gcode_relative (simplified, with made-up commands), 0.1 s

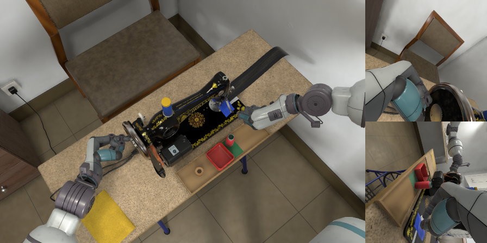R 589 -367 829, 70 1 -71, 2 100 3, 0, tips 21 46 153, 25 70 155, 9 55 92. L 733 30 884, -2 -93 -38, -95 -10 30, 0, tips 30 -54 100, 28 -48 148, 8 -54 93. Base. Camera 324 61 1800, 35 -21 -91, -59 -81 -3

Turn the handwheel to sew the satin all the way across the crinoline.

T1 G91 G1 X0.0 Y0.0 Z0.0 A0.0 B0.0 C0.0 S0.3
T2 G91 G1 X-22.1 Y-0.1 Z-0.5
